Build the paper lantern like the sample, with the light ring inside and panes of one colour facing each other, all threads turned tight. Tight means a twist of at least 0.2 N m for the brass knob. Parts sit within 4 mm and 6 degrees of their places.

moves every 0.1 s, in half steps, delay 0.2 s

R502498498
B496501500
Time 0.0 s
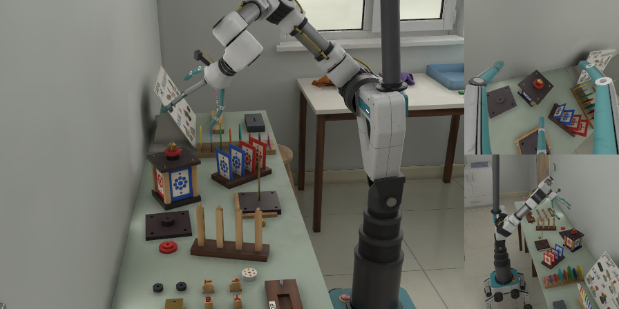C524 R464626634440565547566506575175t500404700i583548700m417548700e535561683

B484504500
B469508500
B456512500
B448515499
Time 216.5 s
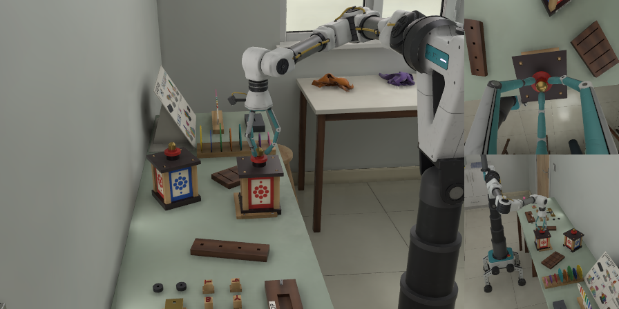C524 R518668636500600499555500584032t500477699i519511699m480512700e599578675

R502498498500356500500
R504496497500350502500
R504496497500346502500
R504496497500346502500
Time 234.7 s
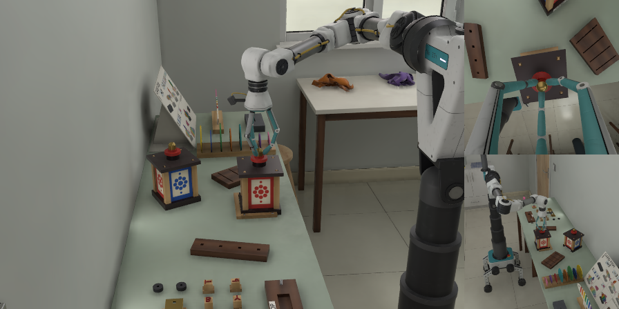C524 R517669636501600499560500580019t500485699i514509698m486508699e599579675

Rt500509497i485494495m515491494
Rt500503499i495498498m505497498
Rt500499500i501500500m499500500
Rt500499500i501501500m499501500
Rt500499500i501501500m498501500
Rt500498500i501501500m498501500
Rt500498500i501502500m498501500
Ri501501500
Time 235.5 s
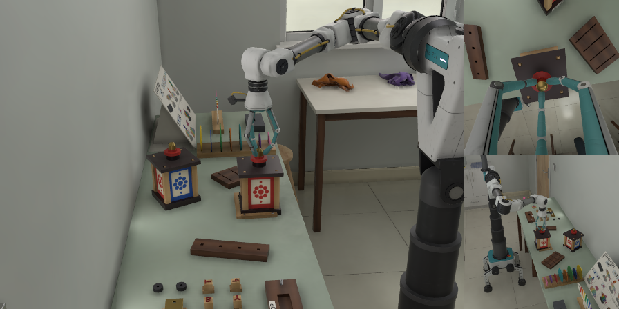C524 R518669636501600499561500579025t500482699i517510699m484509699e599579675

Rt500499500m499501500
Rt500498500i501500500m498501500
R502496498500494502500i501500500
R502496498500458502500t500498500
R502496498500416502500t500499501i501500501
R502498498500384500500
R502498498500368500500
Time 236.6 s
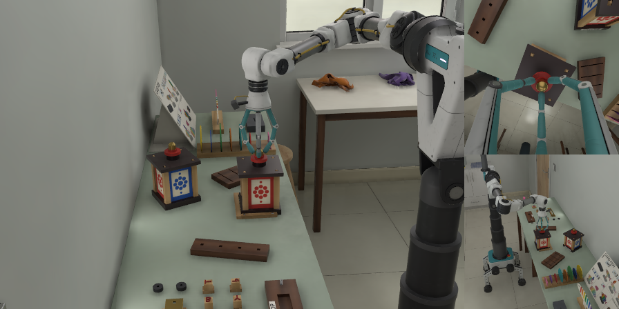C524 R517668636500600500496500600032t500478700i519511700m481511699e599578675

R502498498500358500500
R502498500500358500500
R502498498500358500500
R502498498500358500500
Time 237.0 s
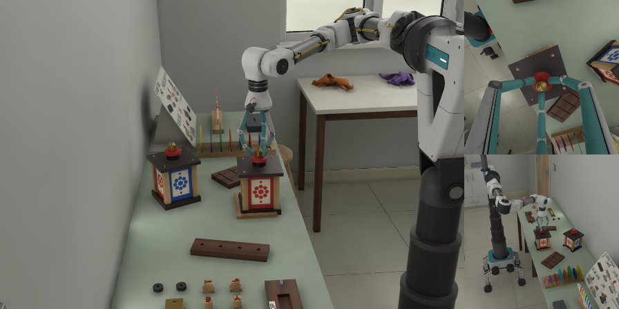C524 R518668636500600500435500576032t500478700i519511700m481511699e599579675

R502496498500356500500
R504496497500364500500
R504496497500400500500
R502498498500440500500
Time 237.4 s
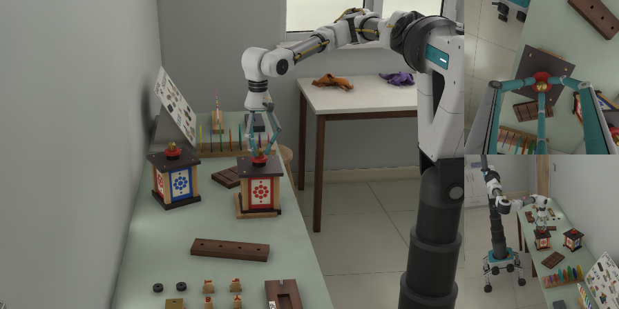C524 R517668636500600500400500500032t500478700i519511700m481511699e599579675

R502498498
hold
hold
hold
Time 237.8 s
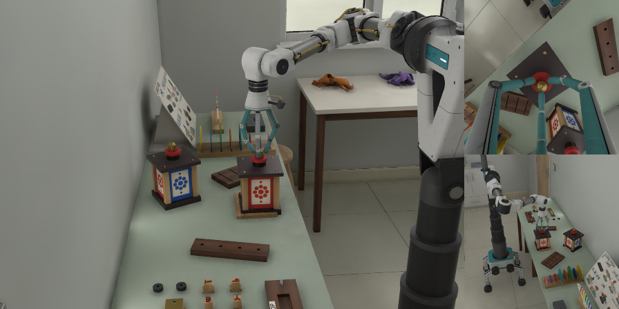C524 R518668636500600500409500458032t500478700i519511700m481511699e599579675

Rt500504500i497498500m501499501
Rt500506500i495497500m503498501
Rm504498501
Rt500502499i497499499m502499499
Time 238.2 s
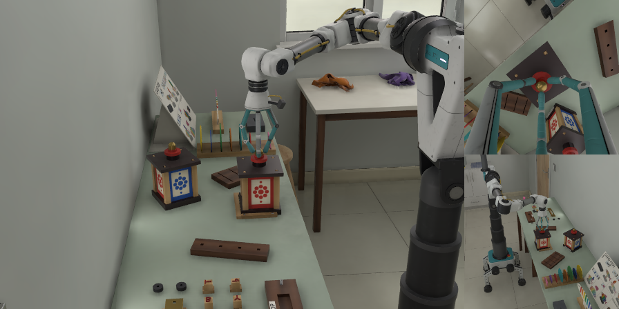C524 R518668636501600500410501457028t500480700i518510700m481511700e599579675

Rt500502499m503499499
hold
R502496498500508500500t500505499i494496498m506497498
R502496498500540500500t500512496i485491495m514492495
R502496498500580500500t500518494i477487491m522487491
R502496498500610500500t500518493i477487490m522487491
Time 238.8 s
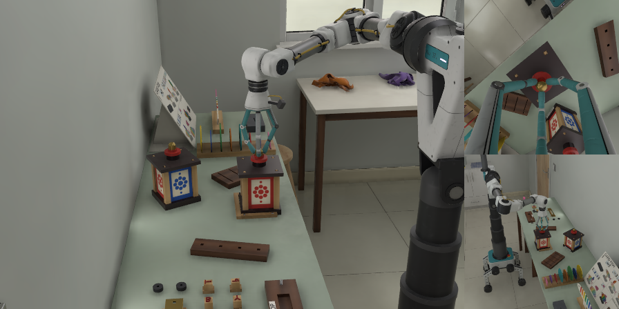C524 R518669636501600500410501457023t500482699i515509699m484509699e599579675

R502496498500626502500t500516494i479489491m519488492
R501496496500632502500t500514495i481490492m517490493
R501496496500634500500
R502496498500636500500i480489492
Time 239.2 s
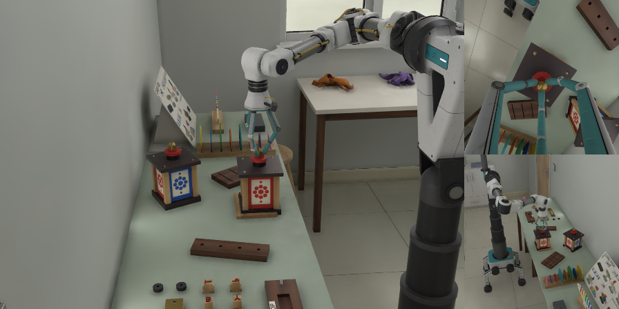C524 R518669636501600500400501496019t500484699i514508699m486508699e599579675

R502496498500630500500m517489493
R504496497502596500500
hold
Ri479491492
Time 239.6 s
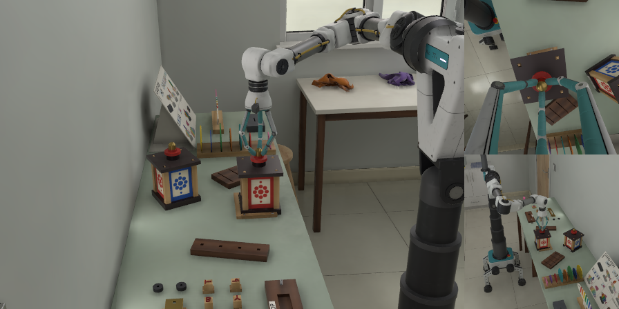C524 R518669636500600500428500569019t500484699i514507699m486509699e599579675

R502496498500510500500i479492492m515487493
hold
hold
R502496498i478493492m514485493
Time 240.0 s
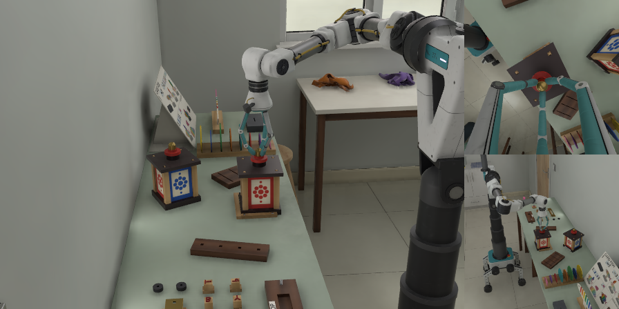C524 R518669636500600500446500584019t500484699i515506699m487510699e599579675

hold
hold
hold
Ri477494492m515485493
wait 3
Ri478495492m514484493
hold
Rt501513496
hold
hold
R504496499500546500500
R504496499500590500500t501513496i479496493m514486493
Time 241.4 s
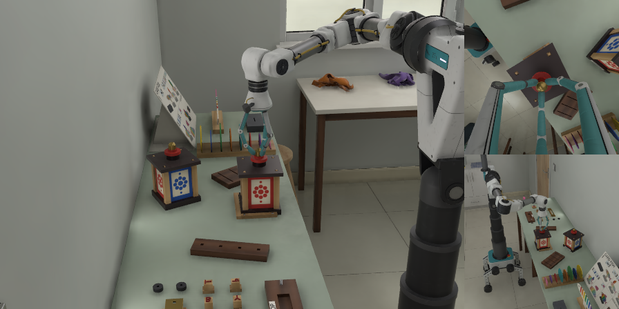C524 R517669636500600500447500585019t500484699i514507699m485508699e599579675

R504496499500628500500
R504496497502644500500
R504496497502650500500t501511496i480498493
R502496498502644500500t501511497i480501494m513484494
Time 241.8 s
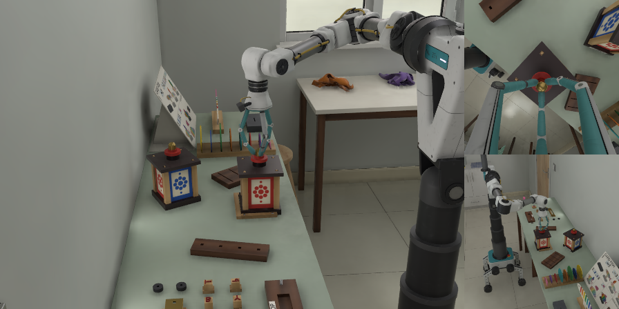C524 R517669636500600500470500595019t500485699i514506699m485508699e599579675

R502496498500608500500t501510497i480503494m510483494
Rm510480494
R504498497500530500500t501509497i482504495m509480494
Rt501508498i483505496m508481495
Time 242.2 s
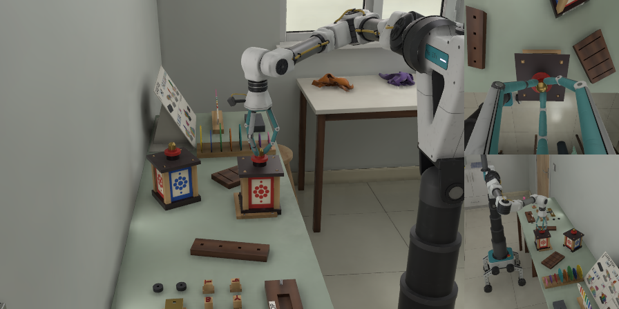C524 R517668636501600500551500586018t500485698i514503699m487512699e599579675

Rt501508498i484505496
Rt501508498m508482495
Rt501507498i485505496m507483495
Rt501505499i491501498m507490497
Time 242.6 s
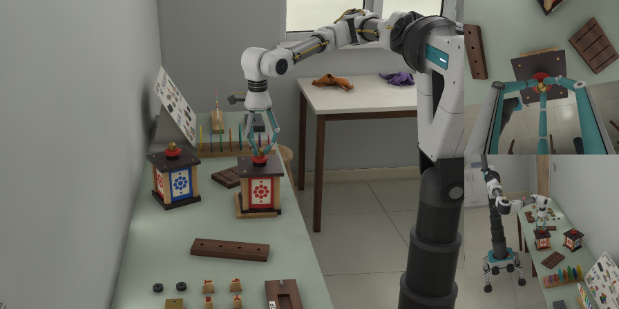C524 R517668637501600500561500579019t500485699i514503699m486513699e599579675

Rt500502499i496501499m502496499
Rt500499500i500501500m499500500
Rt500499500i500502500m498500500
Rt500498500i500502500m498500500
Rt500498500i501503500m497501500
Rt500496500i502503500m497502500
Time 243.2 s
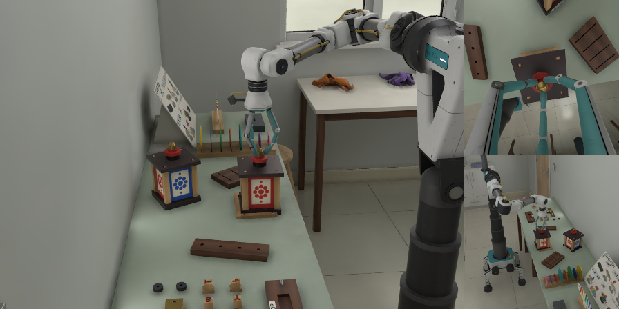C524 R517668636501600500561500579022t500484699i516502699m486514700e599579675

Rt500497500i501503500m498501500
Rt500499500i501502499
R502496498i500501500
Rt500499500i501503500m499499500
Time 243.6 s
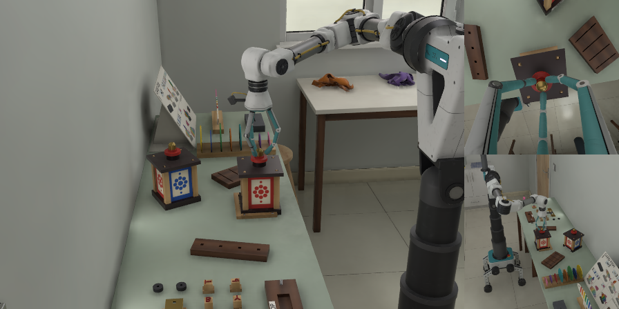C524 R518669636501600500561500579029t500479699i519506699m482515700e599579675

Ri501504501m499498500
R502496498500494500500m499497500
R502496498500460500500t500499501i500502501m499498500
R502498498500420502500
R502498498500388502500i500501500
R504498497500372500500
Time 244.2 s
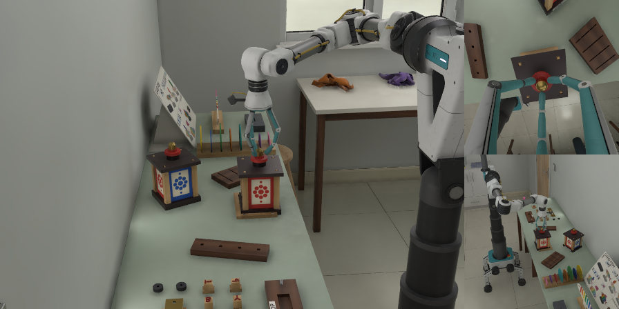C524 R518668636501600500558500582032t500478699i520510700m481512700e599579675

R504498497500366500500
R502498498500364500500
R502498498500364500500
R502496498500370500500
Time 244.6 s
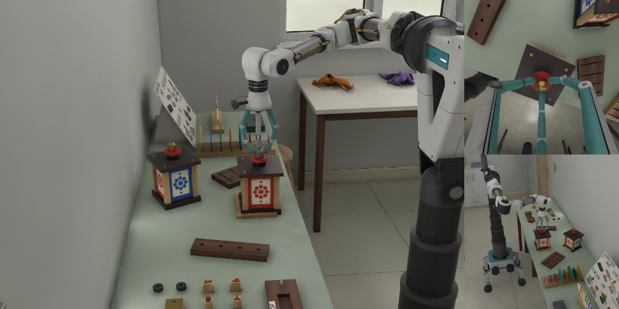C524 R518668636500600500499500600032t500478700i520511700m481512700e599579675

R502496498500404500500
hold
hold
hold
